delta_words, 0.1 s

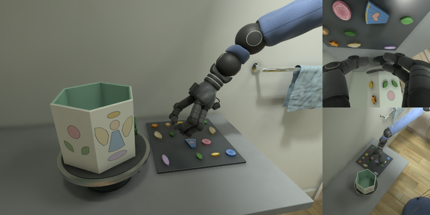R 55 317 540, -62 75 -23, 28 -6 -96, 32, tips 0 -28 159, 15 26 160, -15 26 161. Camera 408, 1 42 91, 100 -2 0

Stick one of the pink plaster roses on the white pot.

R right 25 down 16 away 44 tipnear 1 cw 8 tipright 16 open 1t500499501i500500500m500500500
